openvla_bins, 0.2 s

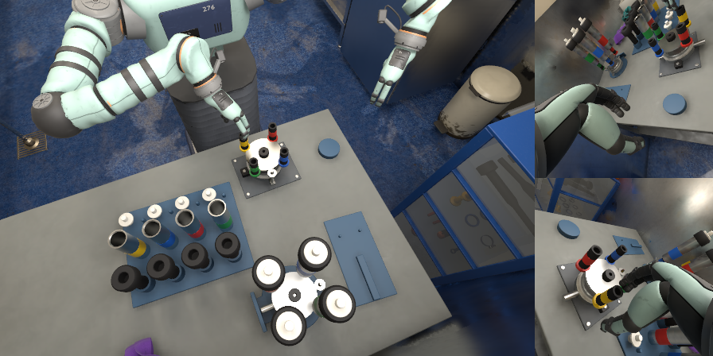R -83 -131 753, 3 43 90, 71 63 -32, 56, tips 12 6 105, 20 75 106, 6 74 106. L 277 -210 728, 2 42 91, 42 -83 38, 43, tips 13 -11 104, 20 -67 105, 5 -67 105. Base. Camera 1578, -2 -42 -91

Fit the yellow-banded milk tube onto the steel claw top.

124 128 109 127 126 123 226 128 128 128 128 127 128 128 128 128 128 128 128 128 128 128 138 128 128 128 128 128 128 128 128 128 128 128 128
